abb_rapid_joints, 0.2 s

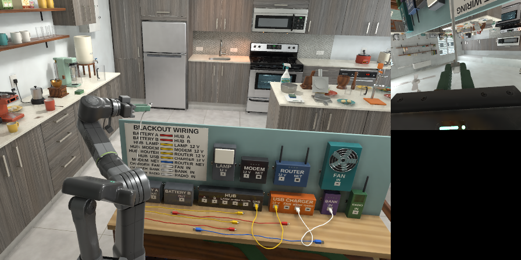R joints -43 -1 69 -80 93 68, 421 22 591, 69 -70 -18, 71 70 0, 16. Torso joints 313. Base. Camera -670 -307 983, 91 11 -40, 12 -99 2
MoveAbsJ [-43.2,-0.8,68.6,-79.7,92.6,68.1], vmax, fine, tool0;
g_MoveTo 15.9;
Set_torso [313.4];
Set_base [0.0,0.0,0.0];

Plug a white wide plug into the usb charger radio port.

g_MoveTo 0.0;
Set_base [0.3,-58.0,0.0];
